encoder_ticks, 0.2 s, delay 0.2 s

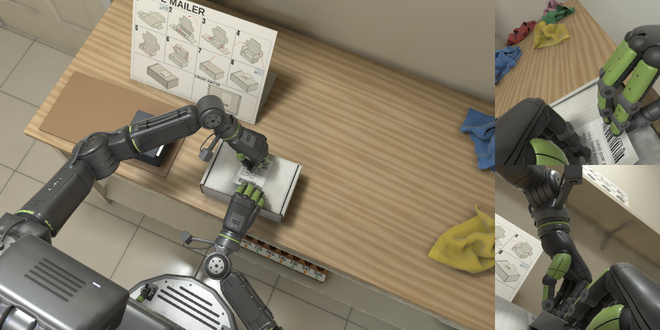R joints 16 32 -62 116 112 60 -85, 477 -71 907, 87 13 -48, 48 -4 87, 0, tips 16 34 123, 22 45 123, 4 46 125, -13 47 121, -28 49 109. L joints 64 10 -59 65 82 -70 -33, 533 -53 891, -10 -6 -99, -21 98 -4, 0, tips 15 -42 123, 21 -50 125, 4 -49 124, -12 -51 122, -28 -53 109. Torso joints 409. Base. Camera 126 -263 2058, 32 18 -93, 48 -88 0
2235,2407,1341,3371,3325,2734,1079,0,16,34,123,22,45,123,4,46,125,-13,47,121,-28,49,109,2777,2162,1374,2792,2980,1248,1671,0,15,-42,123,21,-50,125,4,-49,124,-12,-51,122,-28,-53,109,409,0,0,2048

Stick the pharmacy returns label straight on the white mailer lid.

2236,2408,1342,3376,3328,2735,1075,0,16,33,123,22,46,124,4,47,125,-13,48,121,-28,51,109,2768,2162,1371,2786,2978,1254,1664,0,20,-77,103,19,-29,114,4,-40,120,-12,-51,122,-28,-52,109,408,0,0,2048
